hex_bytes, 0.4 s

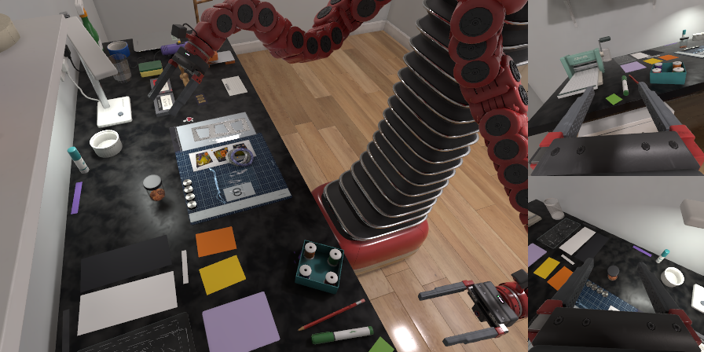R -247 473 647, -58 57 -57, -70 0 71, 80. L 347 671 204, -98 7 -18, -17 11 98, 80. Camera 1510, 0 76 65, 100 0 0

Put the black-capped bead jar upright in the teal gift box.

6B48008EE80080080000066982D81D800800800000
